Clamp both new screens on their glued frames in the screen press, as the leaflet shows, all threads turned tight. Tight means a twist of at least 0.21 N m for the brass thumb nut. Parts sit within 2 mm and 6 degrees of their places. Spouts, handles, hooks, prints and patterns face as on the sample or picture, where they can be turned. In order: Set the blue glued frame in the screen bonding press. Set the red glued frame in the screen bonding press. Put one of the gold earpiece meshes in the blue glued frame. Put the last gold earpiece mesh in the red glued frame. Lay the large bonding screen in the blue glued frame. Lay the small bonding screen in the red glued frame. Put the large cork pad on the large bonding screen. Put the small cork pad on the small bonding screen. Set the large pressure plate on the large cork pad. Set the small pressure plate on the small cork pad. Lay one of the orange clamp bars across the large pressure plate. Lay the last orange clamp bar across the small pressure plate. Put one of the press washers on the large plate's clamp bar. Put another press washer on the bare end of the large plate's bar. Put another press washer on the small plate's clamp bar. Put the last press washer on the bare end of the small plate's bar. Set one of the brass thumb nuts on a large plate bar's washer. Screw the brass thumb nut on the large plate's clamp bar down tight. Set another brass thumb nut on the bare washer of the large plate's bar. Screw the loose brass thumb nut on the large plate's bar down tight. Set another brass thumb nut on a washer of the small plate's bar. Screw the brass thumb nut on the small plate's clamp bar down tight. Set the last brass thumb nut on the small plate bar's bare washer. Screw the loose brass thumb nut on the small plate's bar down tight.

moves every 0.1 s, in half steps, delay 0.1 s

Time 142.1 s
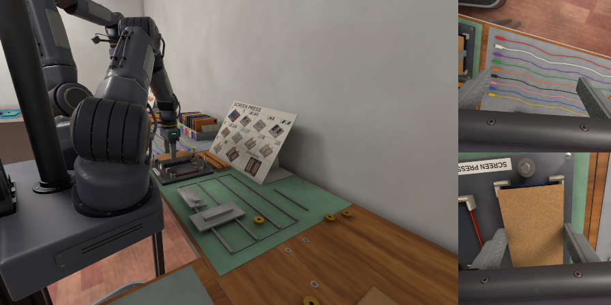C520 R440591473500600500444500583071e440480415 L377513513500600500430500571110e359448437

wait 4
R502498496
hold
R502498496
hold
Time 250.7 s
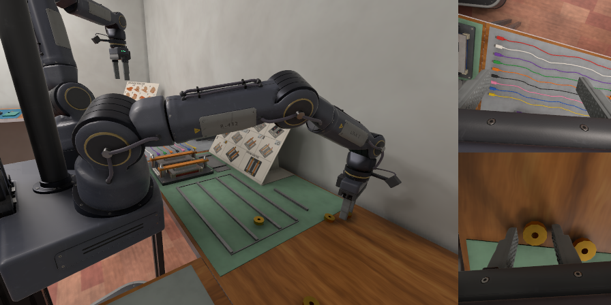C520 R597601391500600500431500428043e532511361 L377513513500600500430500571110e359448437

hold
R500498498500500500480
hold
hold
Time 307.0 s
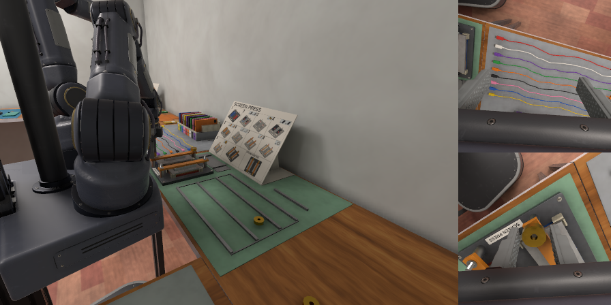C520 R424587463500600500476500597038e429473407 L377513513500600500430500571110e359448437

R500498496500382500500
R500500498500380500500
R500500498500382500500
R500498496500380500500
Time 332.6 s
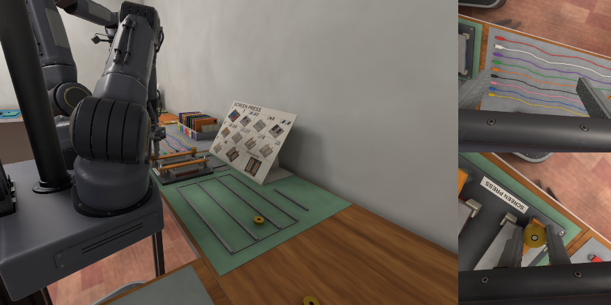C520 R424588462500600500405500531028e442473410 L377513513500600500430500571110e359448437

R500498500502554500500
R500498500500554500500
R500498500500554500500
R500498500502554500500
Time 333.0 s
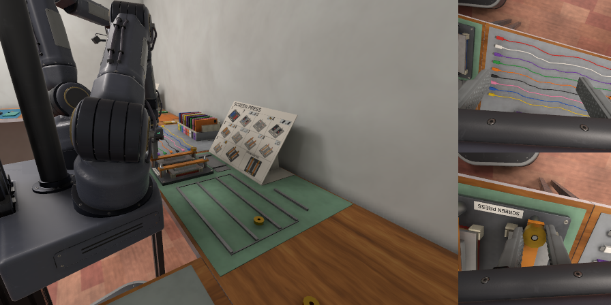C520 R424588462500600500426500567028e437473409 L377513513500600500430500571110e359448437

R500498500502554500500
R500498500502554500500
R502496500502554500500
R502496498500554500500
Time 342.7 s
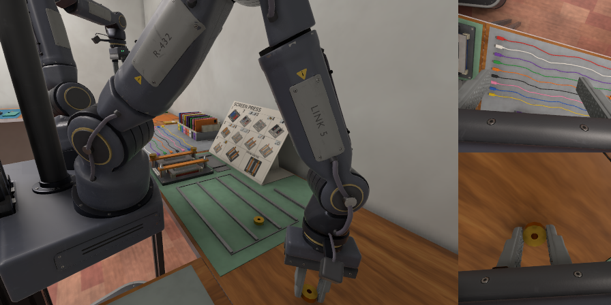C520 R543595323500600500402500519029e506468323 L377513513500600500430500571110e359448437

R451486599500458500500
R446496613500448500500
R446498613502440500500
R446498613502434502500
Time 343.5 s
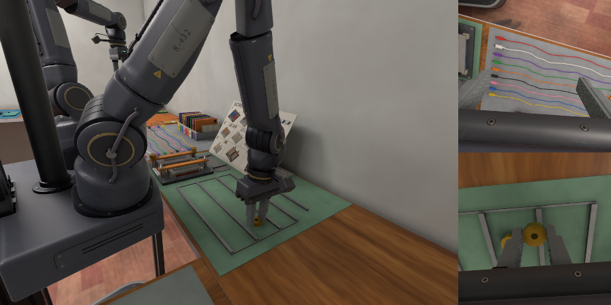C520 R522592369500600499421500438029e503461342 L377513513500600500430500571110e359448437

R447500605502424500500
R451498601500426500500
R451498605500424500500
R449498605502424500500
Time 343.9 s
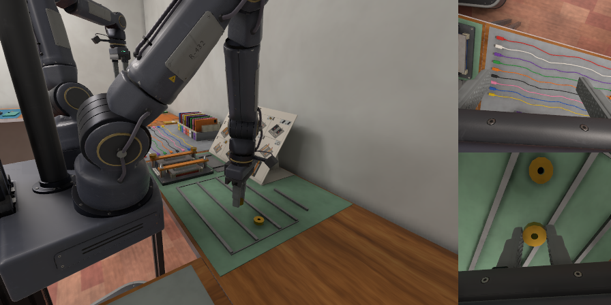C520 R511592392500600499467499406029e504463354 L377513513500600500430500571110e359448437

R451498601502426502500
R451498603500426500500
R448498609500424500500
R448496609502426500500
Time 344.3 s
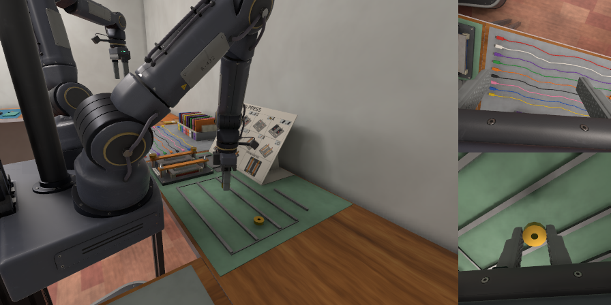C520 R501591414500600499522499402029e507468367 L377513513500600500430500571110e359448437

R446490611502428502500
R448480611502432500500
R448470609502438500500
R449458607502444500500
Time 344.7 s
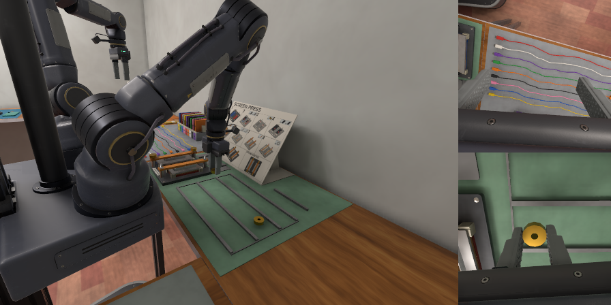C520 R490589439500600500568500426029e507476382 L377513513500600500430500571110e359448437

R451454601500450500500
R456460588500460500500
R464470574502470500500
R477486549502482500500
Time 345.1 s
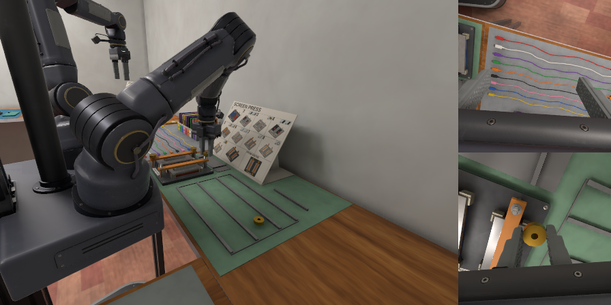C520 R480580459500600499588500453029e502482394 L377513513500600500430500571110e359448437

R487500527500490500500
R495504512
R498500502
R500498498502500500500
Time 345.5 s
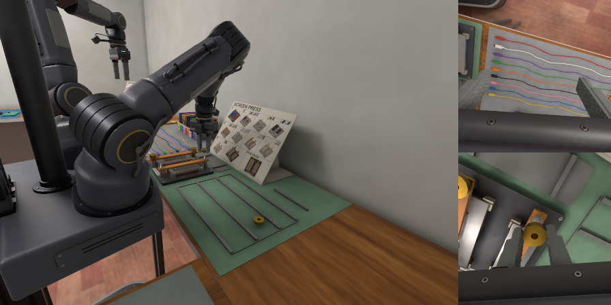C520 R478580465500600499591500459029e500485399 L377513513500600500430500571110e359448437

R500498496
hold
hold
R504508498
R508520498500502500500
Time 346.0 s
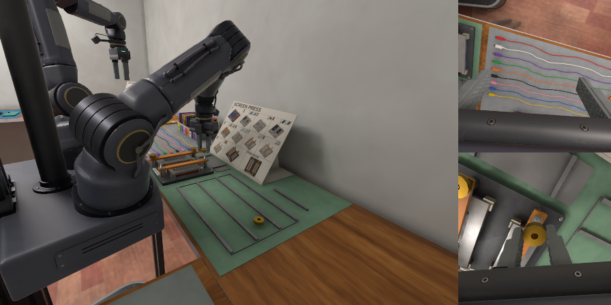C520 R478580465500600500591500459029e500485399 L377513513500600500430500571110e359448437

R508524498
R504520498
R500518496
R500514496
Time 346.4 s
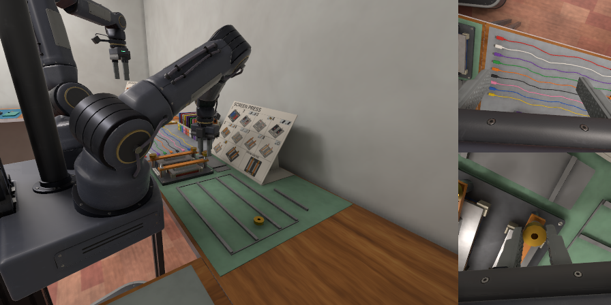C520 R479585465500600500591500459029e500487400 L377513513500600500430500571110e359448437

hold
hold
R500500498500522500500
R500500498500550500500
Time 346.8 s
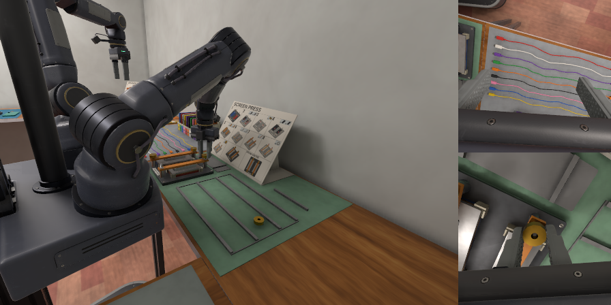C520 R479586465500600500591500459028e501488401 L377513513500600500430500571110e359448437

R500500498500580500500
R500500498500602500504
R500500498500614500500
R500500498500616500500
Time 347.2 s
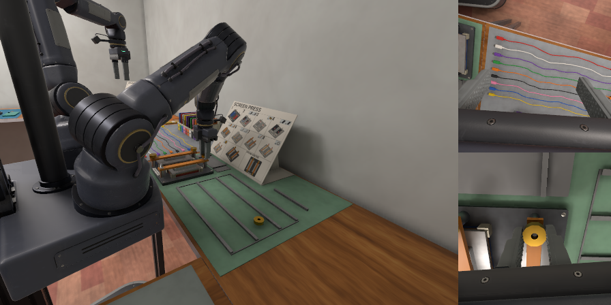C520 R479586465500600500557500418027e497485402 L377513513500600500430500571110e359448437

R500500498500616500500
R500500498500616500500
R500500498500614500500
R500500498500616500500
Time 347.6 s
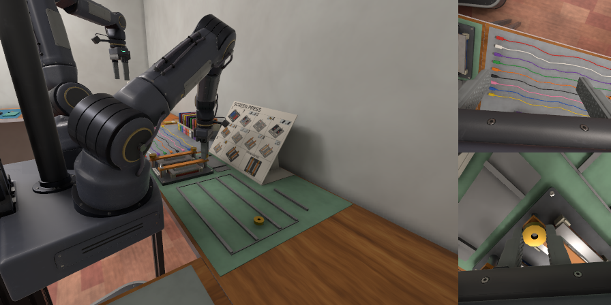C520 R479586466500600500477500403028e490481404 L377513513500600500430500571110e359448437

R502500498500618500500
R502500498500614500500
R502500496500616500500
R502500496500614500500
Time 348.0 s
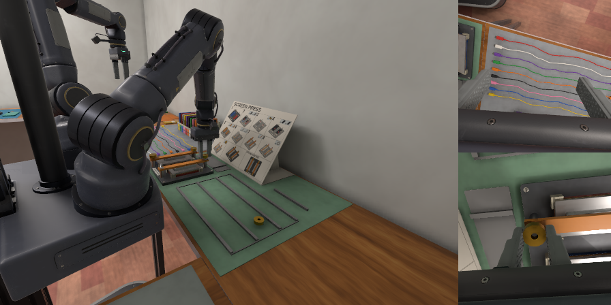C520 R479587466500600500411500454028e482477405 L377513513500600500430500571110e359448437

R500500496498614500500
R500500496498614500500
R500500496500614500500
R500500496500616500500
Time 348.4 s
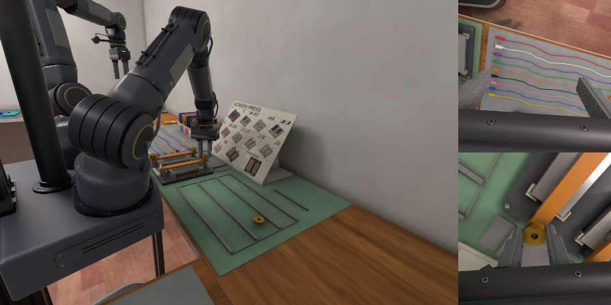C520 R479587466500600500406500535028e474475408 L377513513500600500430500571110e359448437

R500500496500616500500
R500500496500614500500
R500500496500614500500
R500500496500616500500
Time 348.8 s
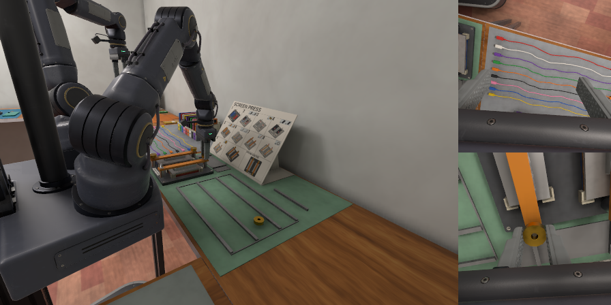C520 R479587466500600500464500593028e465474410 L377513513500600500430500571110e359448437

R500500496500614500500
R500500496500616500500
R500500496500614500500
R500500496500610500500
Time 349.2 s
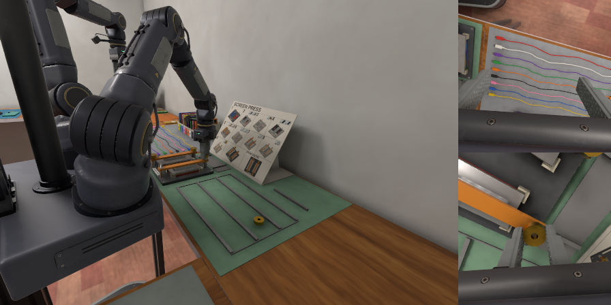C520 R479587465500600500547500588028e456475412 L377513513500600500430500571110e359448437

R500500498500592500500
R500500498500568500511
R500500498500534500500
R500500498500510500500
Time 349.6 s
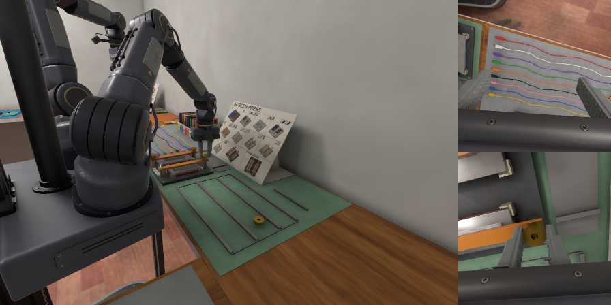C520 R479587465500600500592500539028e448477414 L377513513500600500430500571110e359448437

hold
hold
hold
R500498496500496500500
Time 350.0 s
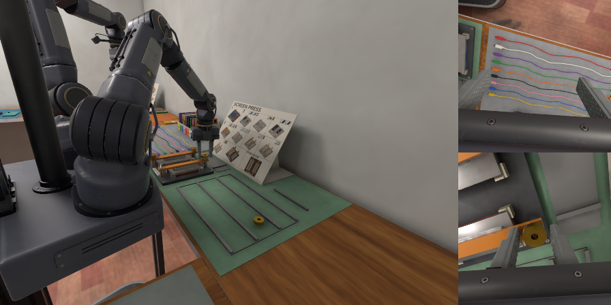C520 R479587465500600500594500535039e448478414 L377513513500600500430500571110e359448437

R500498496500478500500
R500500498500452500500
R500500498500422500500
R502498498502400500500
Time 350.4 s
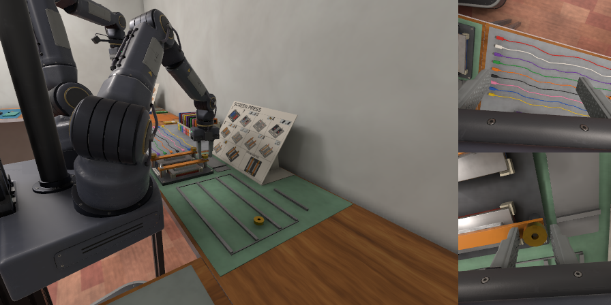C520 R479587465500600500586500551039e450477414 L377513513500600500430500571110e359448437

R502496498502388500500
R500498498500386500500
R498498498500390500500
R500500498500390500500
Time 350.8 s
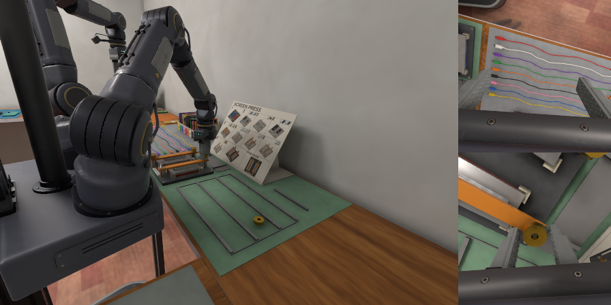C520 R479587465500600500526500597039e458475411 L377513513500600500430500571110e359448437

R500498498500388500500
R500498498500388500500
R500498498500388500500
R500498496500386500500
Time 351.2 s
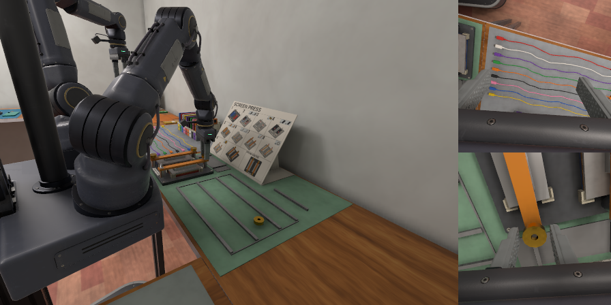C520 R479587465500600500448500585039e467474409 L377513513500600500430500571110e359448437

R500498496500388500500
R500500496500388500500
R500500498500388500500
R500498498500388500500
